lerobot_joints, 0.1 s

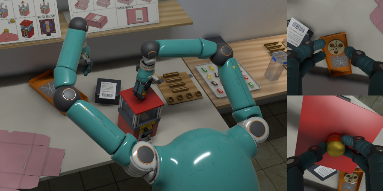R joints 148 32 -82 83 120 -93 -39, 430 86 256, -1 0 -100, -54 84 0, 20, tips 0 -19 145, 12 17 146, -12 18 147. L joints 138 74 -84 69 107 -109 -50, 578 324 292, 0 0 -100, -21 98 0, 31, tips 0 25 145, 12 -24 147, -12 -24 146. Torso joints 348. Base. Camera -531 587 1318, 63 -33 -70, -36 -93 12
{"right_j1.pos": 148.4, "right_j2.pos": 32.5, "right_j3.pos": -81.8, "right_j4.pos": 83.2, "right_j5.pos": 120.3, "right_j6.pos": -93.1, "right_j7.pos": -39.2, "right_grip.pos": 16, "right_thumb_x.pos": 0.0, "right_thumb_y.pos": -18.9, "right_thumb_z.pos": 145.1, "right_index_x.pos": 11.5, "right_index_y.pos": 17.4, "right_index_z.pos": 146.0, "right_middle_x.pos": -11.5, "right_middle_y.pos": 18.1, "right_middle_z.pos": 146.6, "left_j1.pos": 138.5, "left_j2.pos": 73.9, "left_j3.pos": -84.0, "left_j4.pos": 69.4, "left_j5.pos": 107.2, "left_j6.pos": -108.7, "left_j7.pos": -50.3, "left_grip.pos": 25, "left_thumb_x.pos": 0.0, "left_thumb_y.pos": 24.5, "left_thumb_z.pos": 145.4, "left_index_x.pos": 11.5, "left_index_y.pos": -23.7, "left_index_z.pos": 146.8, "left_middle_x.pos": -11.5, "left_middle_y.pos": -23.6, "left_middle_z.pos": 146.4, "t1.pos": 347.9, "forward.pos": 0.0, "left.pos": 0.0, "turn_left.pos": 0.0}

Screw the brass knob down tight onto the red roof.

{"right_j1.pos": 151.4, "right_j2.pos": 32.4, "right_j3.pos": -86.4, "right_j4.pos": 83.1, "right_j5.pos": 123.3, "right_j6.pos": -90.3, "right_j7.pos": -13.4, "right_grip.pos": 4, "right_thumb_x.pos": 0.0, "right_thumb_y.pos": 4.2, "right_thumb_z.pos": 134.1, "right_index_x.pos": 11.5, "right_index_y.pos": 0.9, "right_index_z.pos": 139.2, "right_middle_x.pos": -11.5, "right_middle_y.pos": -0.7, "right_middle_z.pos": 138.7, "left_j1.pos": 138.2, "left_j2.pos": 74.0, "left_j3.pos": -84.0, "left_j4.pos": 69.5, "left_j5.pos": 107.2, "left_j6.pos": -108.5, "left_j7.pos": -50.3, "left_grip.pos": 25, "left_thumb_x.pos": 0.0, "left_thumb_y.pos": 24.1, "left_thumb_z.pos": 145.3, "left_index_x.pos": 11.5, "left_index_y.pos": -24.0, "left_index_z.pos": 146.9, "left_middle_x.pos": -11.5, "left_middle_y.pos": -23.8, "left_middle_z.pos": 146.5, "t1.pos": 349.0, "forward.pos": 0.1, "left.pos": 0.2, "turn_left.pos": 0.0}
